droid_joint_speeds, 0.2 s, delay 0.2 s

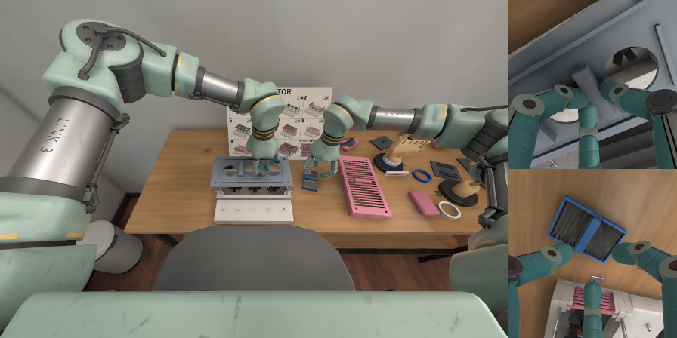R joints 92 45 -104 105 -120 93 47, 488 -234 90, 0 0 -100, -97 25 0, 41, tips 0 -28 147, 25 15 147, -24 14 147. L joints 107 6 -114 96 -97 78 -26, 458 -28 139, 0 0 -100, 3 -100 0, 8, tips 0 16 146, 6 -8 143, -6 -8 143. Torso joints 344. Base. Head 0 52. Camera 102 -2 592, 61 0 -79, 0 -100 0

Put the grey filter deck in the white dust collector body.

[0.00, 0.00, 0.00, 0.00, 0.00, 0.00, 0.00, 0.71, 0.000, 0.000, 0.000, 0.000, 0.000, 0.000, 0.000, 0.000, 0.000, 0.00, 0.00, 0.00, 0.00, 0.00, 0.00, 0.00, 0.97, 0.000, 0.000, 0.000, 0.000, 0.000, 0.000, 0.000, 0.000, 0.000, 0.000, 0.000, 0.000, 0.00, 0.00, 0.00]
